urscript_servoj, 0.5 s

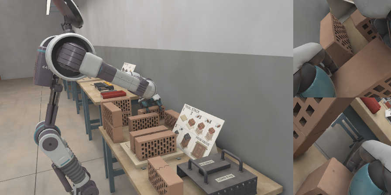R joints 78 -9 -85 44 85 -42 -54, 733 348 113, 20 2 -98, -7 100 0, 43, tips 22 15 153, 21 102 154, 8 53 89. L joints 80 30 -76 29 120 -64 -109, 873 359 111, 21 2 -98, -8 100 0, 44, tips 21 -15 153, 21 -103 155, 9 -55 90. Torso joints 524. Base. Camera -209 -1404 752, 47 85 -25, 87 -49 -5
servoj([1.3539, -0.1574, -1.4856, 0.7738, 1.4836, -0.7377, -0.9473]) # right
rq_move(163) # right
set_thumb([0.022, 0.015, 0.153]) # right
set_index([0.021, 0.102, 0.154]) # right
set_middle([0.008, 0.053, 0.089]) # right
servoj([1.3909, 0.5233, -1.3242, 0.5003, 2.0922, -1.1121, -1.8972]) # left
rq_move(161) # left
set_thumb([0.021, -0.015, 0.153]) # left
set_index([0.021, -0.103, 0.155]) # left
set_middle([0.009, -0.055, 0.090]) # left
set_torso([0.524])
set_base([0.000, 0.000, 0.0000])

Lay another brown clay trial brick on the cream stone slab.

servoj([1.3987, -0.1025, -1.5094, 0.9044, 1.4563, -0.7529, -0.8349]) # right
rq_move(195) # right
set_thumb([0.024, 0.052, 0.146]) # right
set_index([0.026, 0.065, 0.147]) # right
set_middle([0.008, 0.054, 0.083]) # right
servoj([1.4071, 0.6209, -1.3371, 0.7037, 2.0568, -1.0800, -1.7726]) # left
rq_move(195) # left
set_thumb([0.024, -0.051, 0.146]) # left
set_index([0.026, -0.065, 0.148]) # left
set_middle([0.009, -0.054, 0.083]) # left
set_base([0.000, 0.000, 0.0001])
